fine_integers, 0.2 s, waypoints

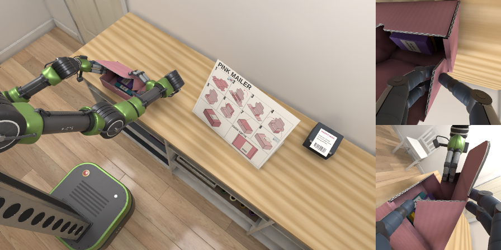R 572 -93 121, -11 97 -21, 45 24 86, 79, tips 0 -47 146, 12 50 147, -12 50 147. L 572 94 112, 70 -32 -64, 23 95 -22, 1, tips 0 8 145, 12 -9 147, -12 -10 147. Base. Camera 104 -732 1117, 38 27 -88, 57 -82 0
57185,-9304,12083,-4130,-21463,-16854,7946,0,-4651,14569,1151,5025,14693,-1151,4986,14672,57215,9426,11182,1570,22860,-3770,54,0,818,14467,1151,-919,14732,-1151,-972,14651,0,0,0

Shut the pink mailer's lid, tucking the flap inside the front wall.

57201,-9253,11574,-4003,-21463,-17029,9393,0,-6151,14369,1151,4982,14696,-1152,5020,14671,57312,9322,10947,1626,22934,-3794,698,0,1218,14467,1152,-1131,14676,-1152,-1372,14651,24,-5,0
